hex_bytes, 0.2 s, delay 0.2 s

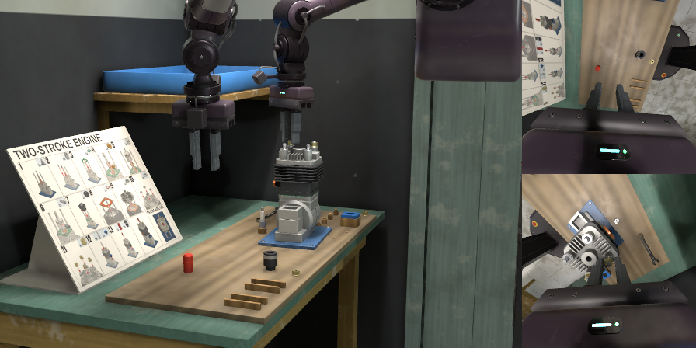R 70 236 1818, 0 100 0, -60 0 80, 21. L -105 241 1484, 3 99 10, 96 0 -29, 26. Base. Camera 475, 0 17 98, 100 0 0

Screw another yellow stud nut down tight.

8007FD7F87ED80A2C6CEF800800800800800800C2F800800800
